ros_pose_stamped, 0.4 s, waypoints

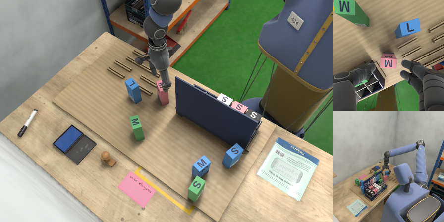R 669 -229 1063, 0 0 -100, -29 -96 0, 66, tips 0 -45 177, 15 43 178, -15 43 178. Base. Camera 1016 328 1916, -28 -43 -86, -80 60 -5
pose: {position: {x: 0.6694, y: -0.2287, z: 1.0625}, orientation: {x: -0.989, y: 0.149, z: 0.001, w: 0.001}}
gripper: {position: 0.0656}
thumb: {thumb_x: 0.0000, thumb_y: -0.0448, thumb_z: 0.1765}
index: {index_x: 0.0152, index_y: 0.0433, index_z: 0.1780}
middle: {middle_x: -0.0152, middle_y: 0.0433, middle_z: 0.1779}
base: {forward: 0.0000, left: 0.0000, turn_left: 0.000}

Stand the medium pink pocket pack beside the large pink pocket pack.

pose: {position: {x: 0.6711, y: -0.2288, z: 1.0312}, orientation: {x: -0.989, y: 0.145, z: 0.000, w: -0.003}}
gripper: {position: 0.0557}
thumb: {thumb_x: 0.0000, thumb_y: -0.0403, thumb_z: 0.1765}
index: {index_x: 0.0152, index_y: 0.0388, index_z: 0.1780}
middle: {middle_x: -0.0152, middle_y: 0.0388, middle_z: 0.1779}
